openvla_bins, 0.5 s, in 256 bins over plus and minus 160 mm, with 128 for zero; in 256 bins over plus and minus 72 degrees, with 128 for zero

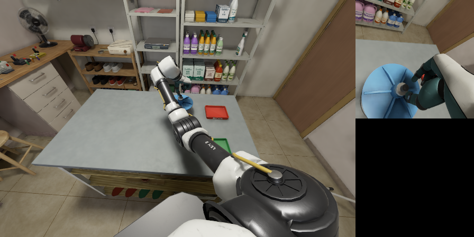R 22 -160 773, -1 69 73, 73 -49 48, 12, tips 15 27 124, 15 66 126, 6 43 74, -10 40 66, -22 39 60. Base. Head -33 45. Camera 1460, 2 -69 -73

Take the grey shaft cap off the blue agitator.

127 130 133 128 128 128 31 128 128 128 128 128 128 128 128 128 128 128 128 128 128 128 128 128 128 128 128
